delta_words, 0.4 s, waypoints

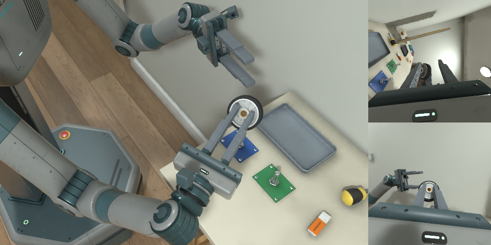R 112 623 474, 53 -19 82, 84 6 -53, 23. L 133 608 588, 44 -13 -89, -16 -99 7, 58. Camera 1619, -1 81 59, 100 1 0

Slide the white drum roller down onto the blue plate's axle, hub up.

R left 9 up 18 near 29 tipaway 12 ccw 6 tipright 10 close 23 L left 11 down 28 near 33 tipnear 12 cw 3 tipleft 13
